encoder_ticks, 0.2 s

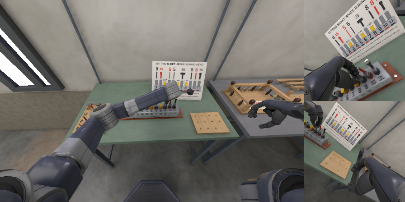R joints 101 71 -51 111 83 -95 1, 348 -443 257, 0 1 -100, 100 0 0, 36, tips 15 21 125, 24 72 126, 7 72 125, -10 40 66, -21 40 59. L joints -7 71 -68 69 25 -88 69, 574 -96 135, 6 1 -100, -100 -4 -6, 1, tips 15 -38 124, 24 -54 125, 7 -54 125, -10 -42 59, -22 -40 54. Torso joints 613. Base. Head 0 46. Camera 114 -3 615, 70 0 -72, 0 -100 0
3200,2854,1464,3315,2992,971,2058,36,15,21,125,24,72,126,7,72,125,-10,40,66,-21,40,59,1968,2850,1269,2835,2335,1048,2830,1,15,-38,124,24,-54,125,7,-54,125,-10,-42,59,-22,-40,54,613,0,0,2048,2046,2568

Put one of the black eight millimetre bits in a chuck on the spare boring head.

3200,2854,1464,3315,2992,971,2058,36,15,21,125,24,72,126,7,72,125,-10,40,66,-21,40,59,1968,2844,1267,2836,2331,1052,2833,0,15,-42,123,23,-51,124,7,-52,124,-10,-42,59,-21,-40,54,613,0,0,2048,2045,2569
